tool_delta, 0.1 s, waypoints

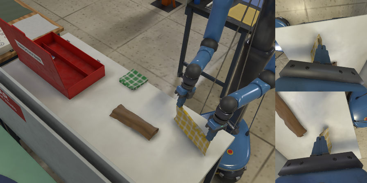R 256 1162 1026, -18 98 -11, 84 21 49, 2. L 380 1163 814, -18 98 -11, -84 -21 -49, 2. Base. Camera 1305, 2 72 69, 100 -3 0

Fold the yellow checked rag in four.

R518491479509504515498 L478541485491496515498 B500500500
